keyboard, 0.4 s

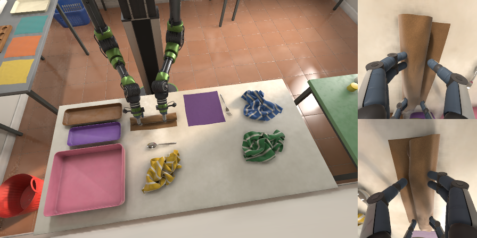R -270 1017 496, 1 100 -7, -13 7 99, 42, tips 0 -30 146, 12 29 147, -12 29 147. L -110 1018 520, 1 100 -7, 13 -7 -99, 42, tips 0 30 145, 12 -29 147, -12 -29 147. Base. Camera 1057, -1 90 44, 100 1 0

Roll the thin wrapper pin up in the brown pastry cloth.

R> f9 middle 0 0 -1 L> f9 k1
